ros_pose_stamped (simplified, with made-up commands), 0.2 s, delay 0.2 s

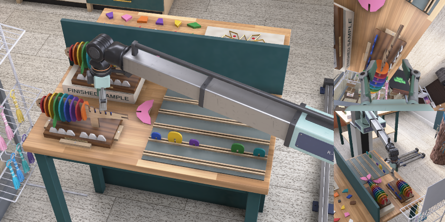R 1002 -234 161, 10 5 -99, -44 90 0, 65. Base. Camera 412 955 1384, 20 -68 -70, -97 -25 -4
pose: {position: {x: 1.0024, y: -0.2336, z: 0.1606}, orientation: {x: -0.227, y: 0.972, z: 0.015, w: 0.054}}
gripper: {position: 0.0647}
base: {forward: 0.0000, left: 0.0000, turn_left: 0.000}

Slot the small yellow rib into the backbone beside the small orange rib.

pose: {position: {x: 0.9298, y: -0.2323, z: 0.1507}, orientation: {x: -0.385, y: 0.922, z: 0.015, w: 0.034}}
base: {forward: 0.0000, left: -0.0001, turn_left: 0.000}
